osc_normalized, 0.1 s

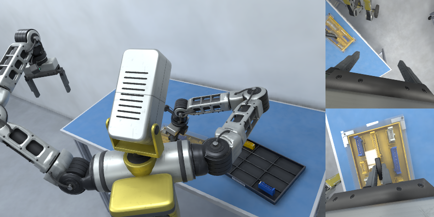R 417 -80 60, 21 28 -94, 80 -61 0, 13. L 347 328 440, 0 0 -100, 0 100 0, 110. Base. Camera -566 -152 927, 82 8 -57, -2 -99 -17

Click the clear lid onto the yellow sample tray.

[0.000, 0.000, -0.003, -0.005, 0.003, 0.001, 1.00, 0.000, 0.000, 0.000, 0.000, 0.000, 0.000, -1.00, 0.000, 0.000, 0.000]
